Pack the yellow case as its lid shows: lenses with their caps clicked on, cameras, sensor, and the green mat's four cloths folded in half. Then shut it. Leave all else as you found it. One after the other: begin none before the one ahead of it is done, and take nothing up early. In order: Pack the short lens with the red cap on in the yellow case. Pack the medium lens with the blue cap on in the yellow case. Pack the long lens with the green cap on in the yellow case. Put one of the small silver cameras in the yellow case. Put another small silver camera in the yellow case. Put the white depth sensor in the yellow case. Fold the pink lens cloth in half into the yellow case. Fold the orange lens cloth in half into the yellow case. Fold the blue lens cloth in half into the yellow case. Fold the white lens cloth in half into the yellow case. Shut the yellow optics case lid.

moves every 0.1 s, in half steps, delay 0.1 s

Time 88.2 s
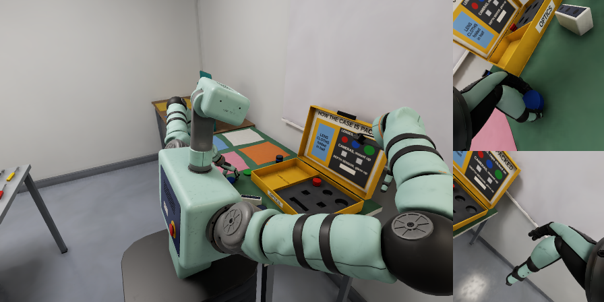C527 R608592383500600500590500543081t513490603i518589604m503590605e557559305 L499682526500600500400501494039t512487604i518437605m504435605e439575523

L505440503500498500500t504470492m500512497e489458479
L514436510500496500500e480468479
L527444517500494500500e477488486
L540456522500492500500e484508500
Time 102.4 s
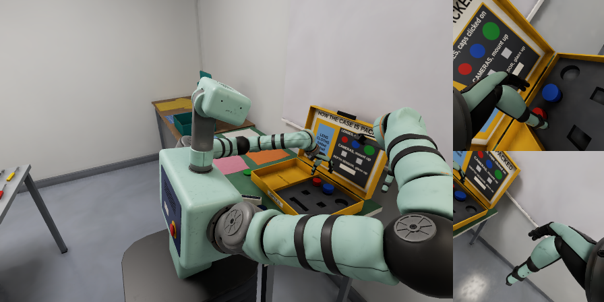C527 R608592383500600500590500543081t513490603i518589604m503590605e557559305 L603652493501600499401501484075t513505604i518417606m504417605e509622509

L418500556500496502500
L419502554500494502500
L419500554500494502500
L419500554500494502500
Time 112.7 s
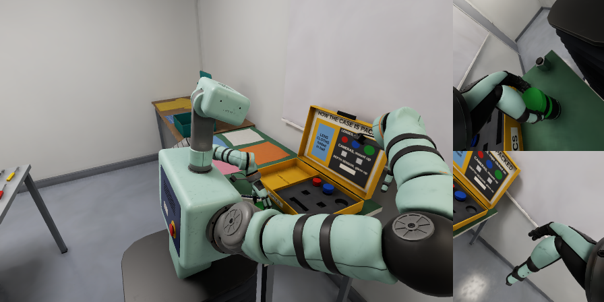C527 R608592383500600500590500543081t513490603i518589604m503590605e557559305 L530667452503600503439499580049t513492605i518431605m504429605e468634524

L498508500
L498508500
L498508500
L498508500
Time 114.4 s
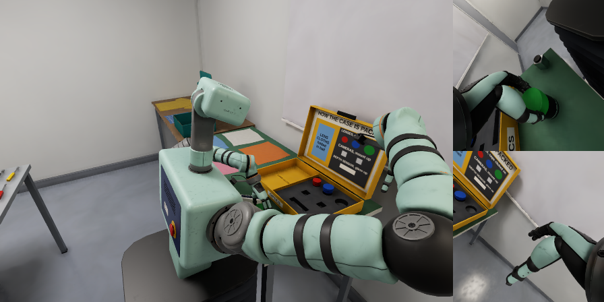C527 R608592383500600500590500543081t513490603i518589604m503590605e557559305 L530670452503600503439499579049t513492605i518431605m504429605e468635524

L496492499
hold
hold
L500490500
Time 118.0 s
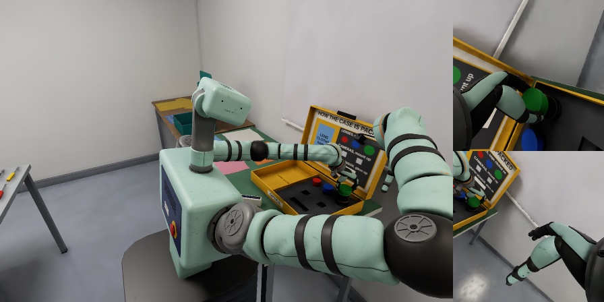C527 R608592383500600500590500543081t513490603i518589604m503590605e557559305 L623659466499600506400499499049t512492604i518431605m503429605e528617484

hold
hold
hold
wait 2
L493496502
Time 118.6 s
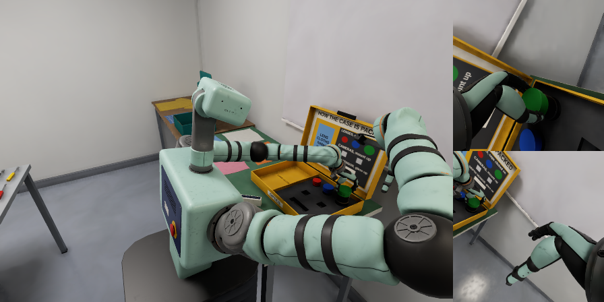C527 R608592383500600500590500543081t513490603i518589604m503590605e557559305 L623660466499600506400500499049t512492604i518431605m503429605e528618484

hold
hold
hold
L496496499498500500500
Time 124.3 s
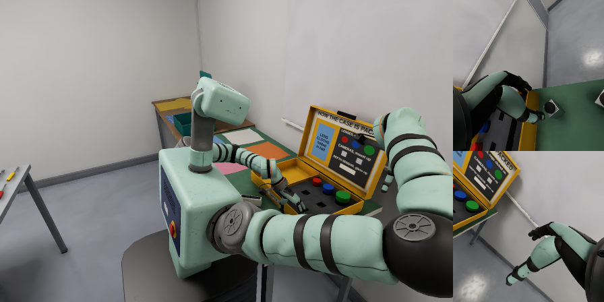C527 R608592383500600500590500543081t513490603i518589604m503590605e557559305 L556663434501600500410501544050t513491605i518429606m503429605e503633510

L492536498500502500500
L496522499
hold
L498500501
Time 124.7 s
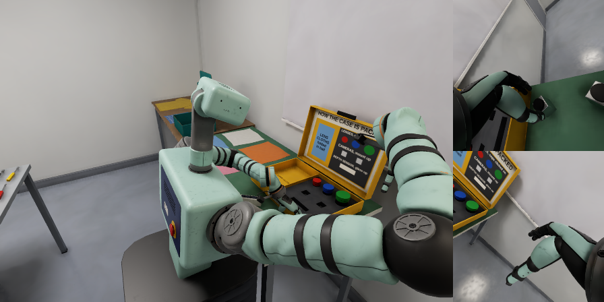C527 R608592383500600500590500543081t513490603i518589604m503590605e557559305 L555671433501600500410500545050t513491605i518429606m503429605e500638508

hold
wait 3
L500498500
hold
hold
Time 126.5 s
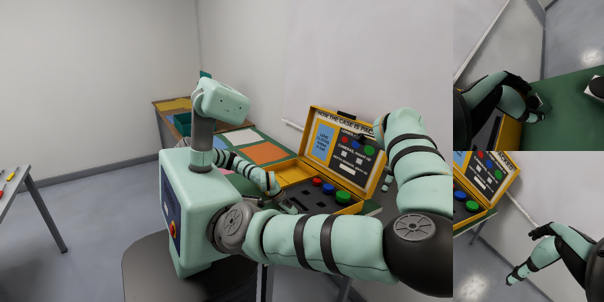C527 R608592383500600500590500543081t513490603i518589604m503590605e557559305 L556676433501600501411500545050t513491605i518429606m503429605e498642507

hold
hold
hold
Lt500495500i500505500m500506500
Lt500489500i500510500m500511500
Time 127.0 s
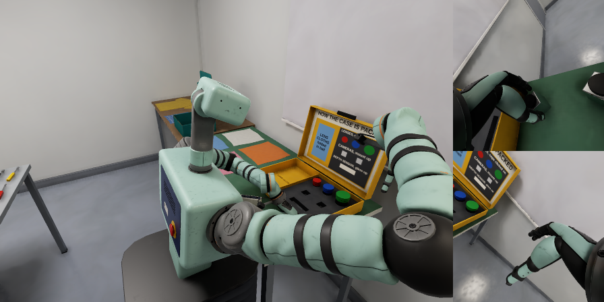C527 R608592383500600500590500543081t513490603i518589604m503590605e557559305 L556678434501600501410500545048t513491605i518430606m503430605e497643507

Lt500489500i500511500m500512500
Lt500489500i500512500m500512500
Lt500497500m500506500
L498498500t500497499i500502499m500499499
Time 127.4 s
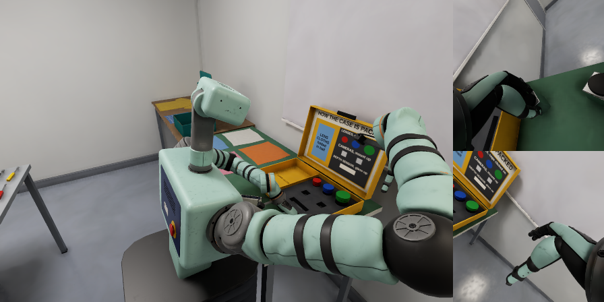C527 R608592383500600500590500543081t513490603i518589604m503590605e557559305 L556678434501600501410500545027t513482605i518442606m503442606e497643507

Lt501489497i499503498m500499498
Lt501483495i499506497m500501498
Lt501486496i500508498m500503499
Lt501486496i500512497m500507498
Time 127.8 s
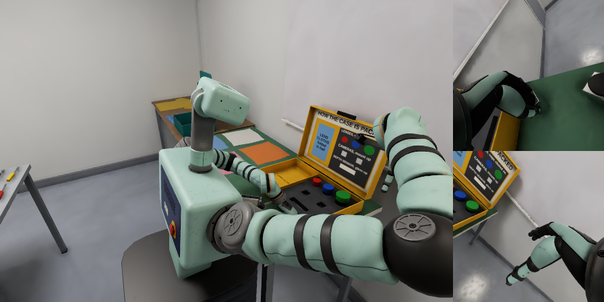C527 R608592383500600500590500543081t513490603i518589604m503590605e557559305 L556678433501600501410500545025t513479604i517441605m503440605e497643507

hold
hold
L498490501m500506499
L498482501
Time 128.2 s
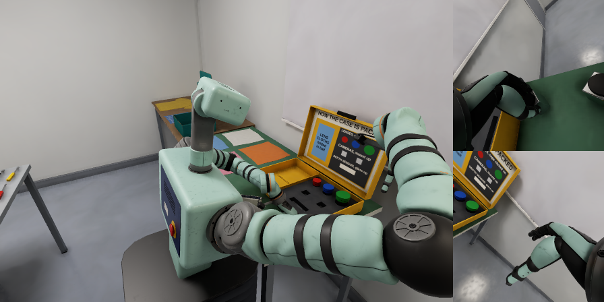C527 R608592383500600500590500543081t513490603i518589604m503590605e557559305 L556678433500600501410500545025t513480604i518442605m503442604e497643507

L498468500
L498454500
L498438501
L500428502500498500500
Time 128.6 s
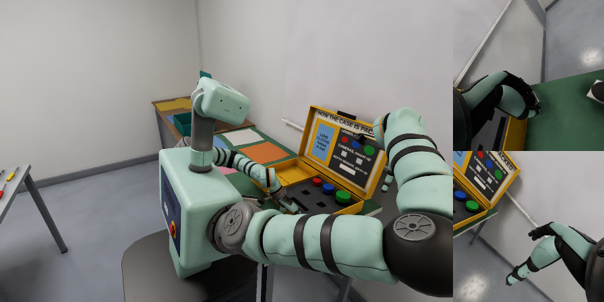C527 R608592383500600500590500543081t513490603i518589604m503590605e557559305 L556668434501600501410500545025t513480604i518442605m503442605e501637509

L507430506500494500500
L516442512500488500500
L528462521500482500500
L540482530500476498500
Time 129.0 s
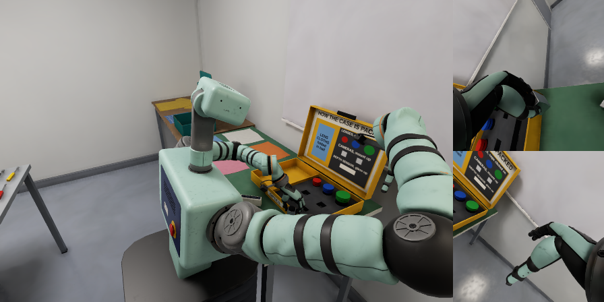C527 R608592383500600500590500543081t513490603i518589604m503590605e557559305 L559657435501600501408500539025t513480604i518442605m503442605e505629510

L545492536500470498500
L547496536500468498500
L549498537501470496500
L549498537501470496500
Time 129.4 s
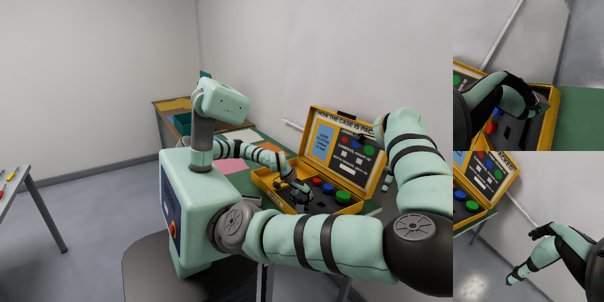C527 R608592383500600500590500543081t513490603i518589604m503590605e557559305 L569656443501600501402501518025t513480604i518442605m503442605e507626509

L547496534501468496500
L547496534501468496500
L547498536501470496500
L549498537501470496500
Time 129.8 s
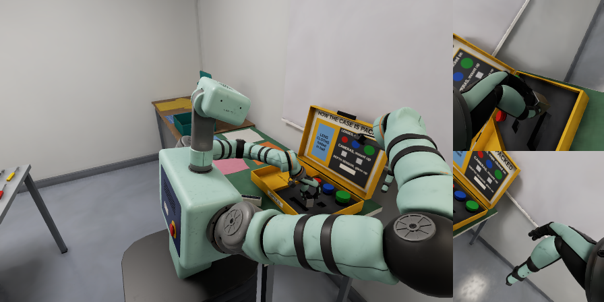C527 R608592383500600500590500543081t513490603i518589604m503590605e557559305 L581656451503600502400503494025t513480604i518442605m503442605e510625507

L549498537501470496500
L547498536501468496500
L545500534501470496500
L544502531501472496500
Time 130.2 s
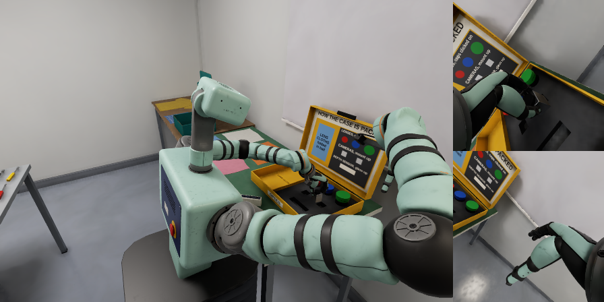C527 R608592383500600500590500543081t513490603i518589604m503590605e557559305 L592656459503600503404504471025t513480604i518442605m503442605e514624503

L535516525501478496500
L522530518500484498500
L510538511
L501538504500496498500
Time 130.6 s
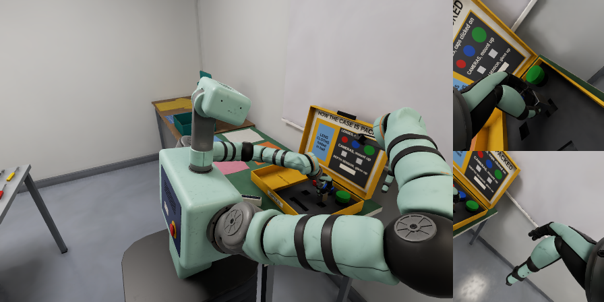C527 R608592383500600500590500543081t513490603i518589604m503590605e557559305 L599661464504600504410505457025t513480604i518442605m503442605e517625499

L498526501
L498516501
hold
hold
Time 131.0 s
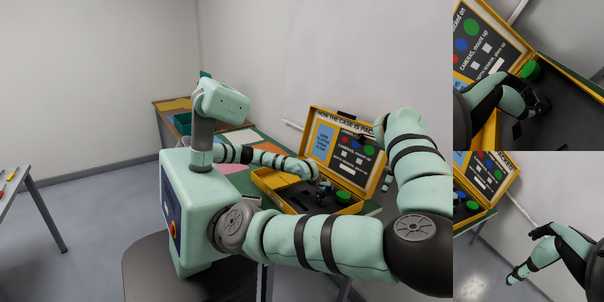C527 R608592383500600500590500543081t513490603i518589604m503590605e557559305 L599668464504600504410506456025t513480604i518442605m503442605e516629498

hold
L500498500503504503500
L501498502504506507500
L500500502
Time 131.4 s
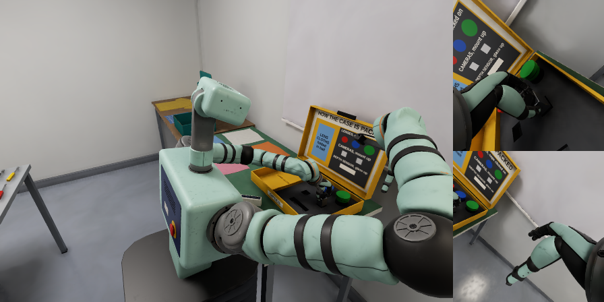C527 R608592383500600500590500543081t513490603i518589604m503590605e557559305 L600668464502600506409504458025t513480604i518442605m503442605e517628497

L498502501
L498504500
L498508500500500500500
L496510501
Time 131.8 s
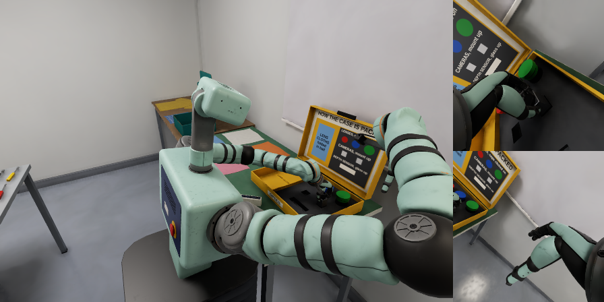C527 R608592383500600500590500543081t513490603i518589604m503590605e557559305 L600670464501600506409503458025t513480604i518442605m503442605e517629496

L496512501
L498512501
L498510501
L498510501
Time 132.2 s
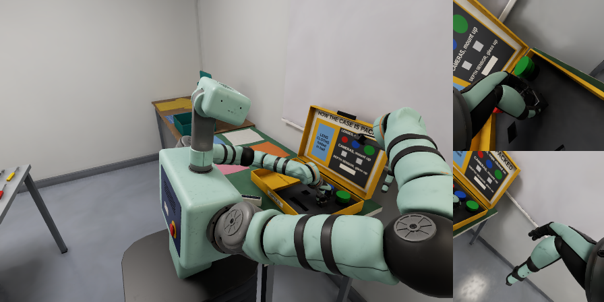C527 R608592383500600500590500543081t513490603i518589604m503590605e557559305 L600673464501600506409503458025t513480604i518442605m503442605e517630496

L498510501
L498506500
L496504499
hold
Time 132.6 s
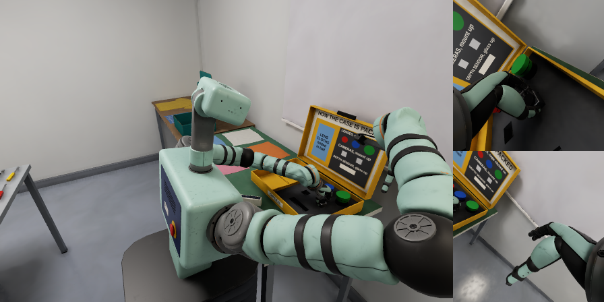C527 R608592383500600500590500543081t513490603i518589604m503590605e557559305 L600675464501600506409503458025t513480604i518442605m503442605e517631496

hold
Lt500489497i500507498m501505498
Lt500496499i500503499m500502499
L498496501t500501500i500499500m500499500
Lt500501500i500499500m500499500
Lt500502500i500498500m500498500
Lt500502500i500498500m500497500
Lt500505500i500494500m500494500
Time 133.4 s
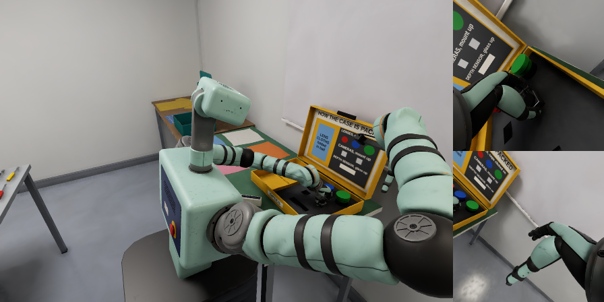C527 R608592383500600500590500543081t513490603i518589604m503590605e557559305 L600675464501600506409503458030t513482604i518440605m503440605e516631496

Lt500509500i500490500m500490500
hold
hold
hold
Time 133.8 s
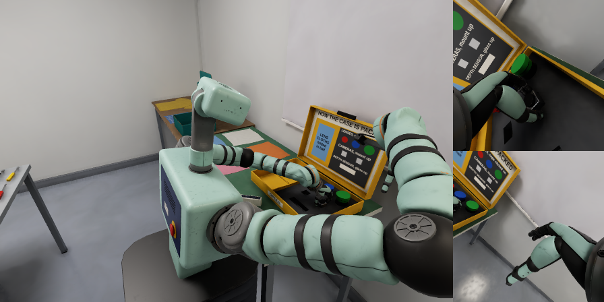C527 R608592383500600500590500543081t513490603i518589604m503590605e557559305 L600675464501600506409503458048t513491604i518430605m503430605e516631496

L496488499
L496478499
L498462501
L498446501
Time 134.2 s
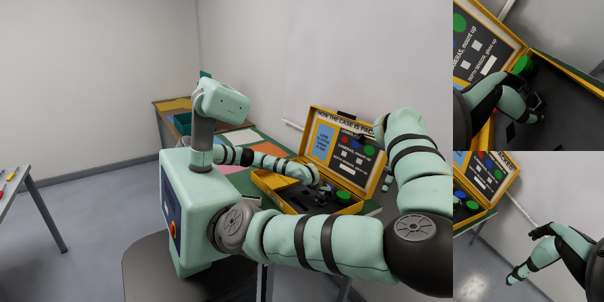C527 R608592383500600500590500543081t513490603i518589604m503590605e557559305 L600672464501600506409503458049t513492604i518430605m503430605e517631496

L492436498500504500500
L485438492500510500500
L475458486500520502500
L466480479500530502500
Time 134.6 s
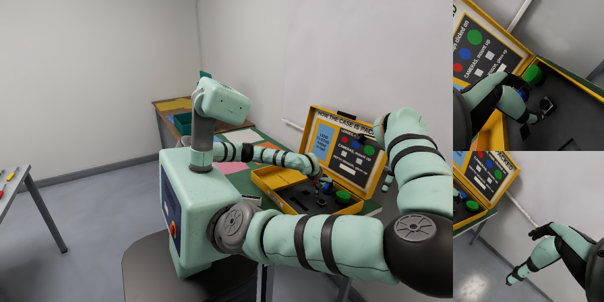C527 R608592383500600500590500543081t513490603i518589604m503590605e557559305 L598660463502600506407504464049t513492604i518430605m503430605e517626498

L461494476500536502500
L461496476500536502500
L459498476500536502500
L459498476500538502500
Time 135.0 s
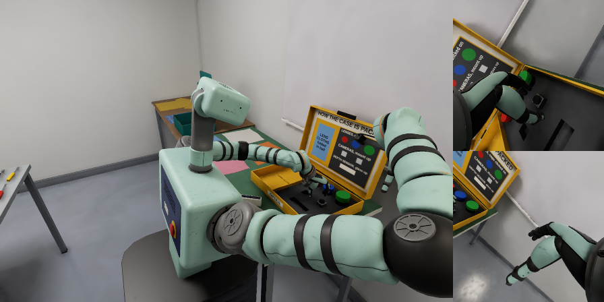C527 R608592383500600500590500543081t513490603i518589604m503590605e557559305 L590659458502600505401503489049t513492604i518430605m503430605e513626504

L459498476500538502500
L459498474500536502500
L459496474498536501500
L461496476498536501500
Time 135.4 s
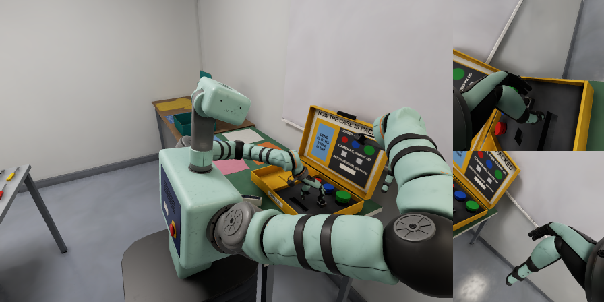C527 R608592383500600500590500543081t513490603i518589604m503590605e557559305 L581659451503600505402502520049t513492604i518430605m503430605e507627509

L461498476500538502500
L459498476500538502500
L459496476499536504500
L461496474499536504500
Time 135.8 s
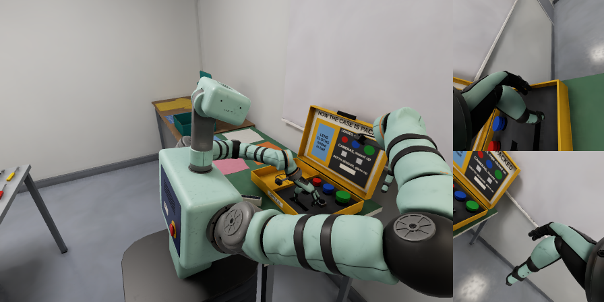C527 R608592383500600500590500543081t513490603i518589604m503590605e557559305 L572658446503600504412501547049t513492604i518430605m503430605e504628511

L461498474500536502500
L461498476500536502500
L461496476500536502500
L461496476500536502500
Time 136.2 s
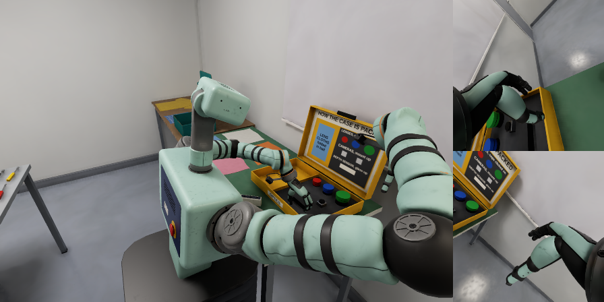C527 R608592383500600500590500543081t513490603i518589604m503590605e557559305 L565658441503600503426500567049t513492604i518430605m503430605e503628512

L459496474498538501500
L459496474498536501500
L461496474500536502500
L461498474500536502500
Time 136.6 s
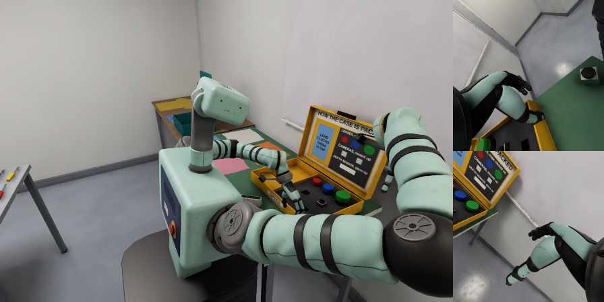C527 R608592383500600500590500543081t513490603i518589604m503590605e557559305 L556658435503600501447500585049t513492604i518430605m503430605e502628513

L461498476500536502500
L461496476500536502500
L459496474500536502500
L459496474500538502500
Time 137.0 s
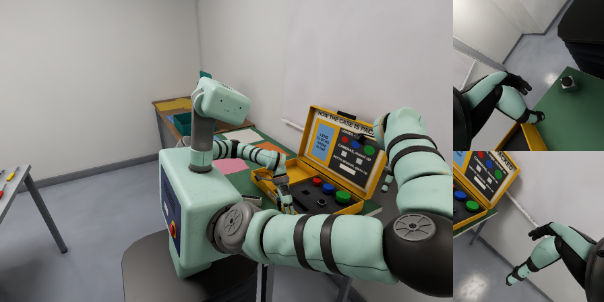C527 R608592383500600500590500543081t513490603i518589604m503590605e557559305 L548658429502600501472500596049t513492604i518430605m503430605e503628512

L461496476500538502500
L461498476500536502500
L461500476500534502500
L463502476500534502500e515512481
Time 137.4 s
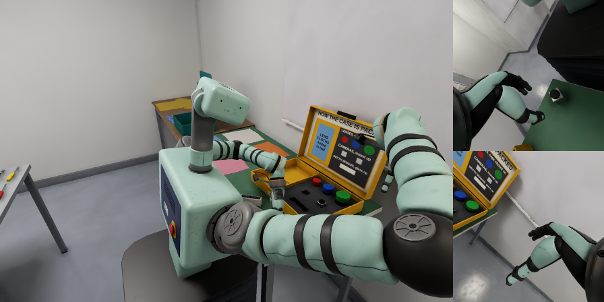C527 R608592383500600500590500543081t513490603i518589604m503590605e557559305 L539658423501600500503500600049t513492604i518430605m503430605e507628509

L470516480500528502500
L477534486500520502500
L485544492500512500500
L492544498
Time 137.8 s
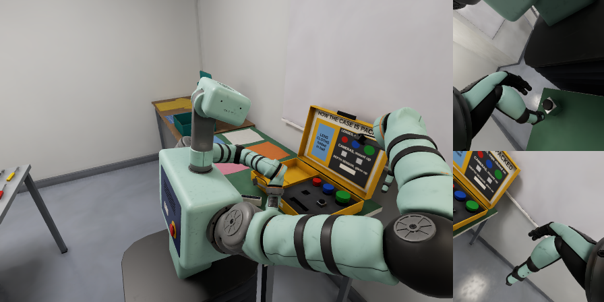C527 R608592383500600500590500543081t513490603i518589604m503590605e557559305 L534664420500600499519501598049t513492604i518430605m503430605e508632506

L494534499
L498522500500500500500
hold
L498500501
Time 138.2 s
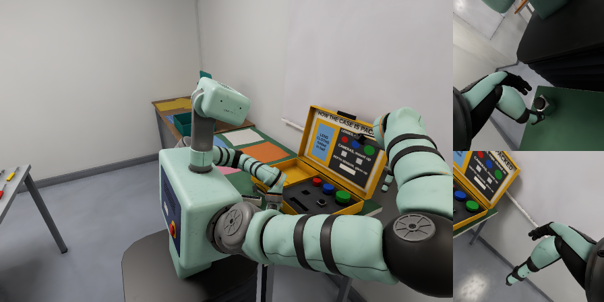C527 R608592383500600500590500543081t513490603i518589604m503590605e557559305 L534671419500600499520501598049t513492604i518430605m503430605e506637504

hold
hold
L498500501
L498504500
L496512499
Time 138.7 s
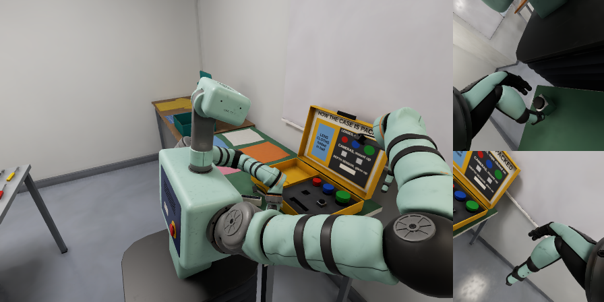C527 R608592383500600500590500543081t513490603i518589604m503590605e557559305 L534671420500600499520500598049t513492604i518430605m503430605e505638504

L496518499
L496522499
L496520499
L496514499
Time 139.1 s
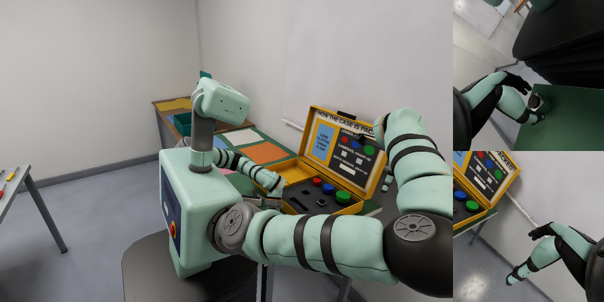C527 R608592383500600500590500543081t513490603i518589604m503590605e557559305 L533676419500600499520500598049t513492604i518430605m503430605e504640504

L496508499
hold
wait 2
Lt500493500i500506500m500505500
Lt500488500i500512500m500511500
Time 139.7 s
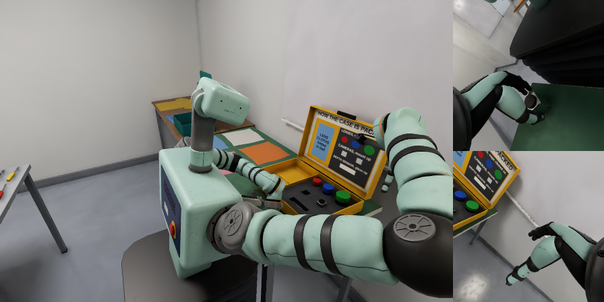C527 R608592383500600500590500543081t513490603i518589604m503590605e557559305 L533678419500600499520500598049t513492604i518430605m503430605e503642503

Lt500487500i500512500m500512500
Lt500489500i500511500m500512500
Lt500502500i500504500m500504500
Lt501496499i499502499m500499499
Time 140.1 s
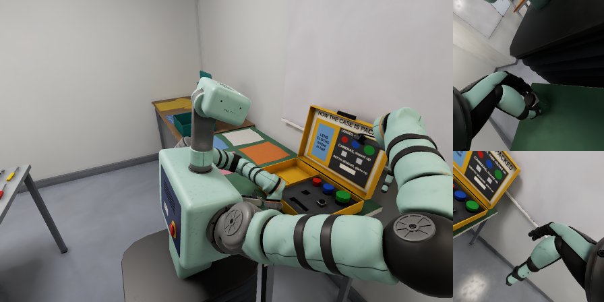C527 R608592383500600500590500543081t513490603i518589604m503590605e557559305 L533678419500600499520500598027t513481605i518442605m503441605e503642503

Lt501488497i499504498m500499499
Lt501484496i499506498m500501499
Lt501487497m500503499
Lt501486497i500511498m500507499
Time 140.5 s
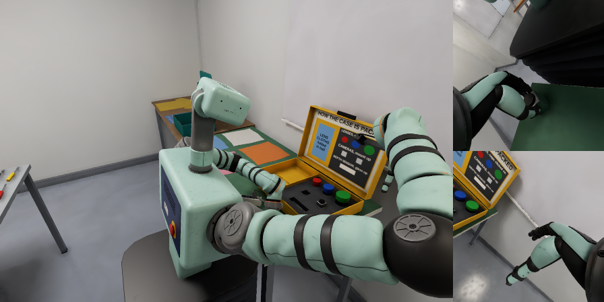C527 R608592383500600500590500543081t513490603i518589604m503590605e557559305 L533678419500600499520500598026t513479604i517441605m503441605e503642503

hold
hold
Lt501485496
hold
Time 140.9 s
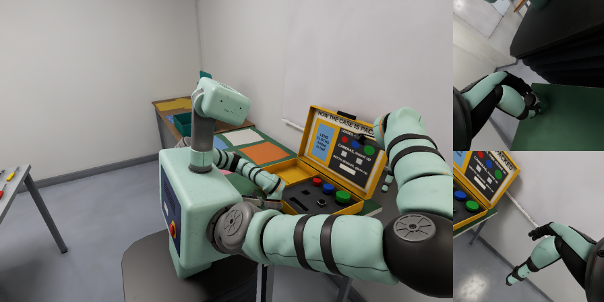C527 R608592383500600500590500543081t513490603i518589604m503590605e557559305 L533678419500600499520500598025t512480604i518443605m503442605e503642503

hold
L500492502
L501484504
L502470507
L504458509e511478507
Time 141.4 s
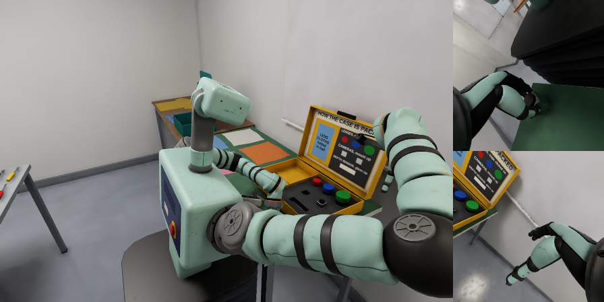C527 R608592383500600500590500543081t513490603i518589604m503590605e557559305 L534676420500600499520500598025t512480604i518442605m503442605e504639504

L505444512e514468510
L509434514e518458513
L517434525500498500500
L524442535500494500500
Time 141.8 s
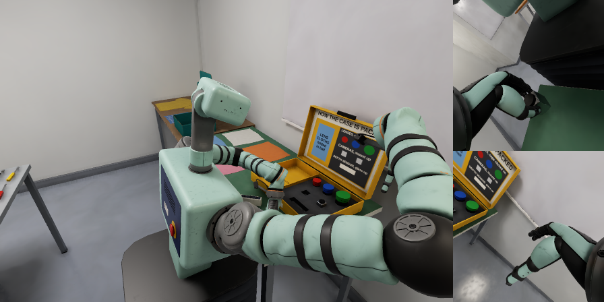C527 R608592383500600500590500543081t513490603i518589604m503590605e557559305 L535665422501600499520500598025t512480604i518442605m503442605e507634506

L534460545498488500500
L544478558498482500500
L548490565498480500500
L551496568498480500500
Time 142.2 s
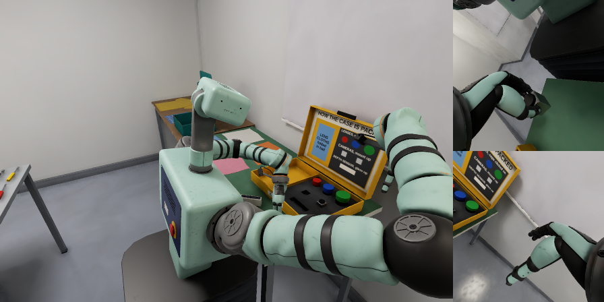C527 R608592383500600500590500543081t513490603i518589604m503590605e557559305 L543656431501600499512501599025t512480604i518442605m503442605e505626511

L553498569498480500500
L551498568500478500500
L551496568500478498500
L551496568499480498500
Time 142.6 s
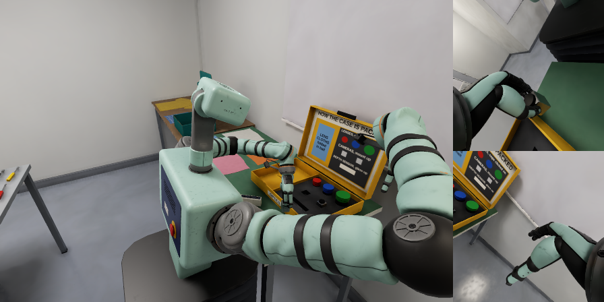C527 R608592383500600500590500543081t513490603i518589604m503590605e557559305 L555656446501600497496503600025t512480604i518443605m503442605e501624515

L551496568499480498500
L551498568500478498500
L551496568500478498500
L552496566499478498500
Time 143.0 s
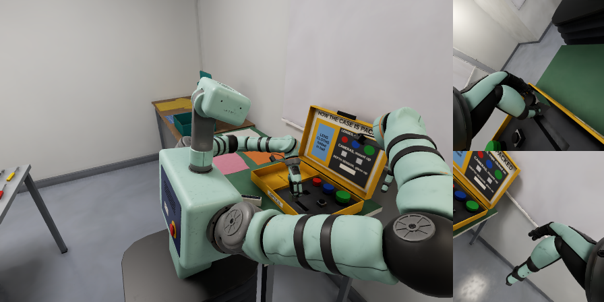C527 R608592383500600500590500543081t513490603i518589604m503590605e557559305 L567656461502600496480504598025t512480604i518443605m503442605e499623517

L552496566499480498500
L552496566500480498500
L550498566500480498500
L547506561500480498500
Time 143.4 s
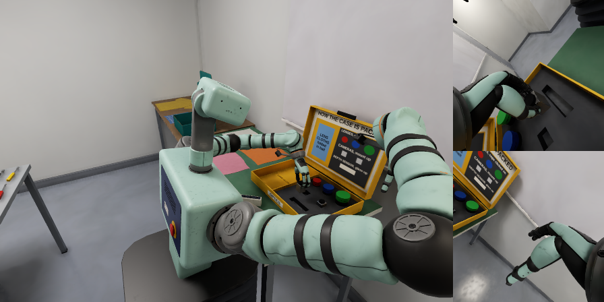C527 R608592383500600500590500543081t513490603i518589604m503590605e557559305 L579656476503600495465506594025t512480604i518443605m503442605e502622516

L536518546500484498500
L522530530500490498500
L511536515
L505534505500498498500
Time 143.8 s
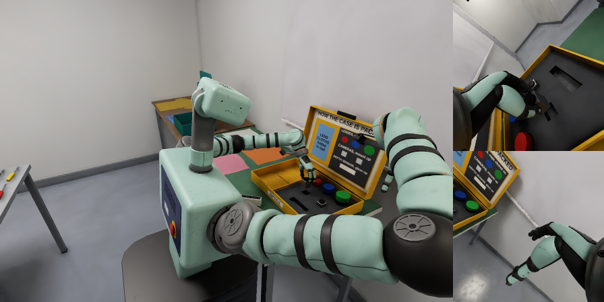C527 R608592383500600500590500543081t513490603i518589604m503590605e557559305 L587661487504600494455507589025t512480604i518443605m503442605e505622513

L500524500
L496514499
L496506499
hold
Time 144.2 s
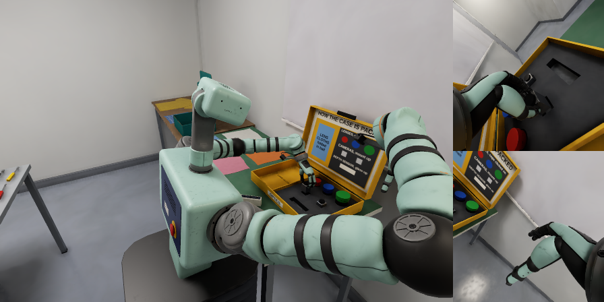C527 R608592383500600500590500543081t513490603i518589604m503590605e557559305 L588667488504600494454507589025t512480604i518443605m503442605e505626511

hold
hold
L501496496502502500500
L501498494503504503500
